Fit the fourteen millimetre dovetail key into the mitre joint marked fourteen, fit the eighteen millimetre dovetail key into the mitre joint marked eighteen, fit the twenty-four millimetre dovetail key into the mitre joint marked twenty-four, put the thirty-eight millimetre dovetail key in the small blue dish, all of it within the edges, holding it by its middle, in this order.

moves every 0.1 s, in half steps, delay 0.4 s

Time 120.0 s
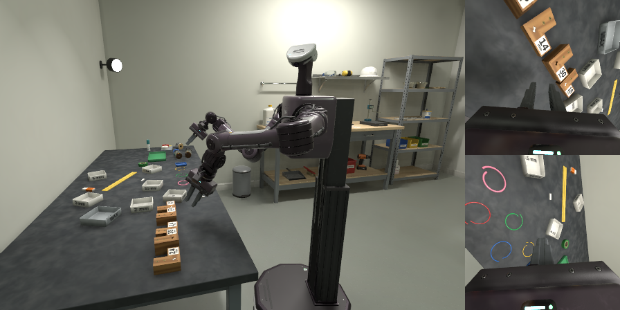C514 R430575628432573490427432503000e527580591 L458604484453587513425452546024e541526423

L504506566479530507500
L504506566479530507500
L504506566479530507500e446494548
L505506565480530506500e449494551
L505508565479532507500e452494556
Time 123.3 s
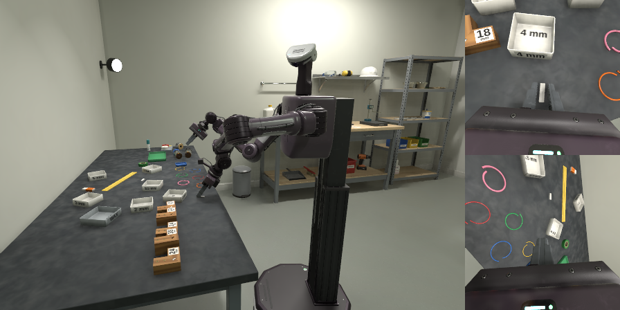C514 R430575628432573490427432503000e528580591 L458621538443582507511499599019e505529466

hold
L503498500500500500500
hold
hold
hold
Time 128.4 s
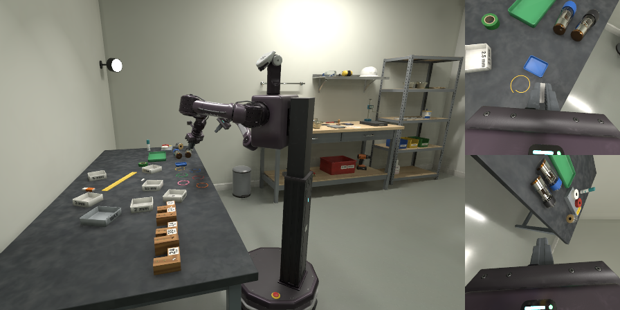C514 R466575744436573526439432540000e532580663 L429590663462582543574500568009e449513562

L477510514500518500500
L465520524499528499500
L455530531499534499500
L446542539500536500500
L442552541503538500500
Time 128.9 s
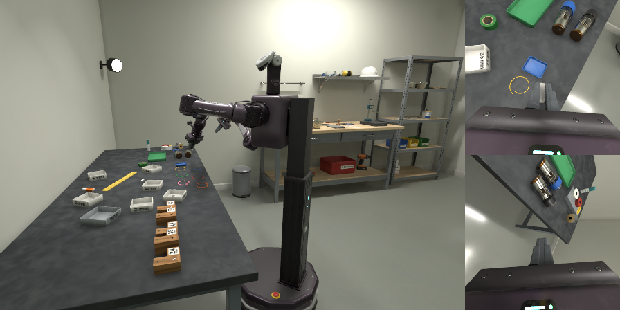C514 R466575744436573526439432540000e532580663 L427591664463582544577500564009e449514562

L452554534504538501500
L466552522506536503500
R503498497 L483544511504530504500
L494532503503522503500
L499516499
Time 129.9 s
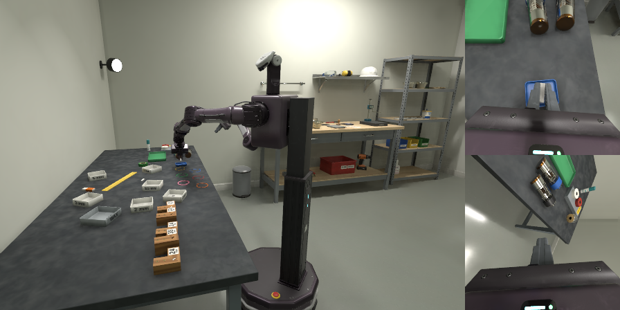C514 R466575745436573526439432540000e532580663 L409612677490581558599501516009e451527574

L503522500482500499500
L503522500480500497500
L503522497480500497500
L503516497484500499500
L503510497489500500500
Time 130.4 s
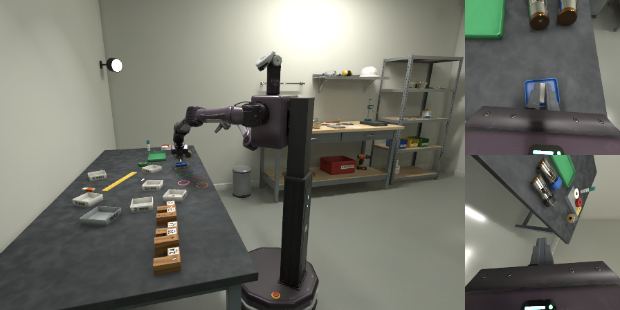C514 R466575745436573526439432540000e532580663 L409615677492586551599500516009e454528582

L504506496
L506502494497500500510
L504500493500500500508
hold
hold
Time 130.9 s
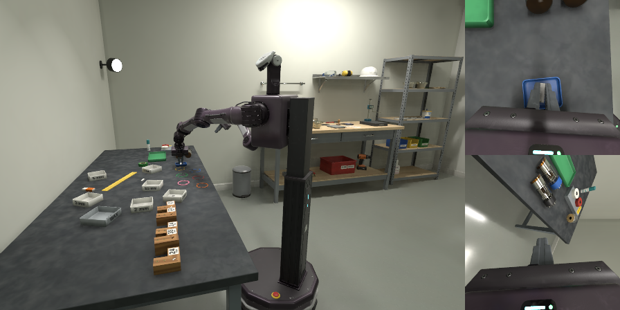C514 R466576745436573526439432540000e532580663 L409620678494592538599500516009e463532595

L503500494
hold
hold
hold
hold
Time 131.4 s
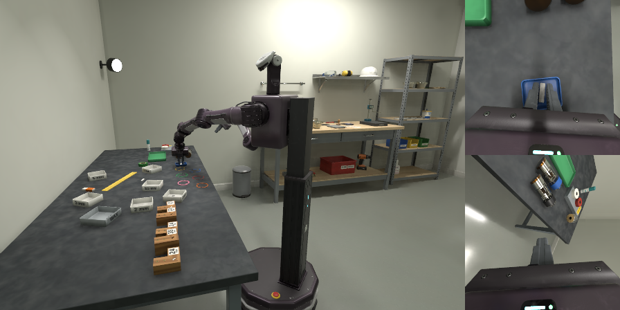C514 R466575745436573526439432540000e532580663 L409621678494592538599500516017e463533596

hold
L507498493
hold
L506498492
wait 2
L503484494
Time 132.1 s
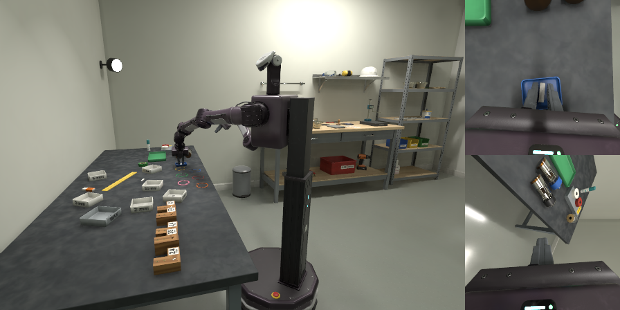C514 R466575745436573526439432540000e532580663 L409621678493592538599500516017e462532595

L503468492
L504450484
L507436476
L510422462
L512414452
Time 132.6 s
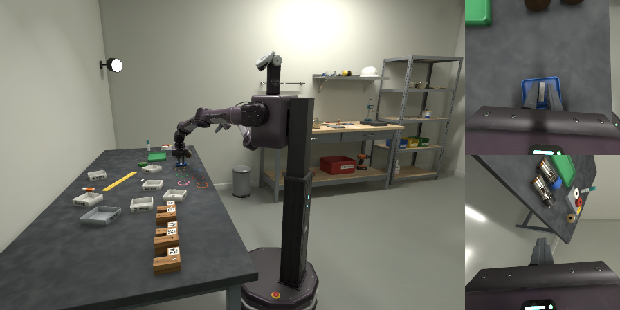C514 R466576745436573526439432540000e532580663 L409618677493592538599501516017e461529593

L513414442
L513420439
L513432442
L510446451
L509462460
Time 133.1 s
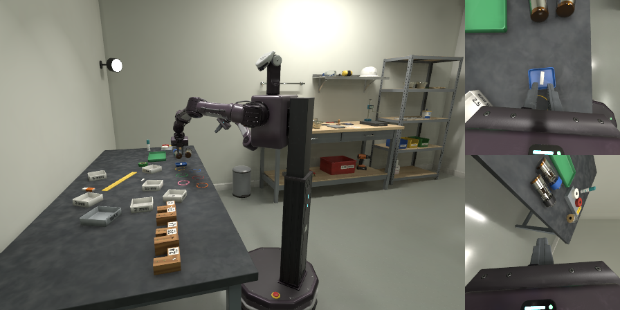C514 R466575745436573526439432540000e532580663 L411597667493592538599501516017e452513576

L509474472
L506486486
hold
hold
hold
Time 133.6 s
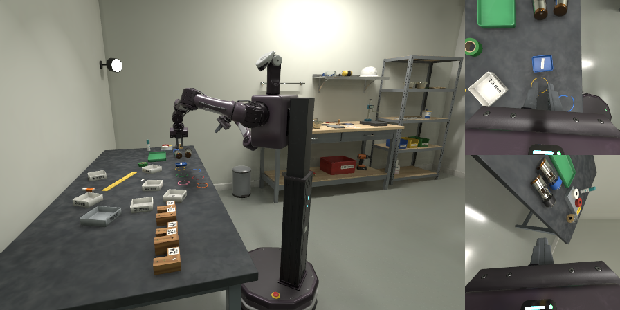C514 R466575744436573526439432540000e532580663 L413584655493592538599501516017e450505561

hold
L501498499
L500500500
hold
hold
hold
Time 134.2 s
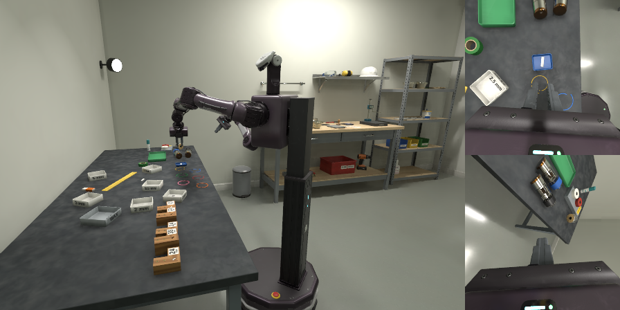C514 R466575745436573526439432540000e532580663 L413583655494592538599500516017e450505561

hold
hold
hold
hold
hold
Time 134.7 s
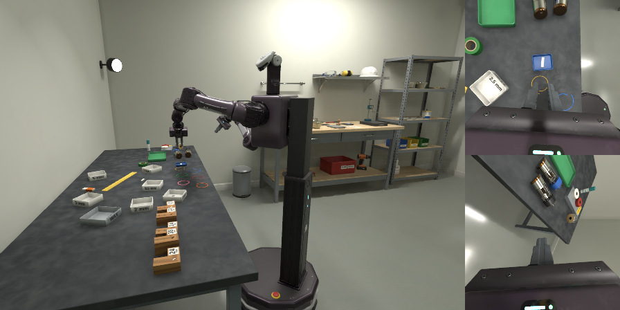C514 R466575745436573526439432540000e532580663 L413583655494592538599500516017e450505561

hold
hold
hold
hold
hold
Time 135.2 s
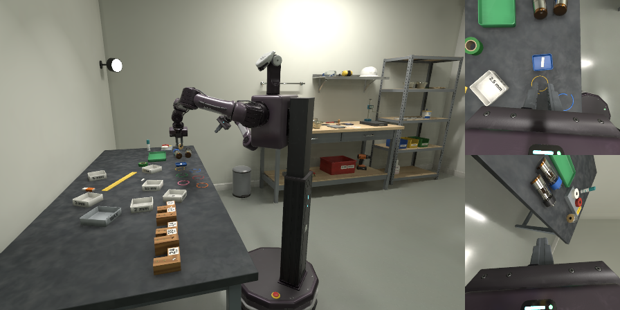C514 R466575745436573526439432540000e532580663 L413583655494592538599500516017e450505561

done
